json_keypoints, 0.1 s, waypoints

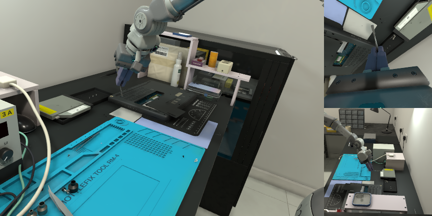R 720 -169 125, 43 -16 -89, 66 73 19, 5. Camera 356 418 349, 31 -86 -40, -91 -39 16
{"arm": {"points": [668.4, -149.1, 231.7, 712.2, -178.0, 123.1, 728.7, -159.7, 127.8]}}

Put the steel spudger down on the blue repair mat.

{"arm": {"points": [694.3, -75.3, 230.7, 719.0, -96.1, 114.7, 736.1, -86.4, 118.3]}}
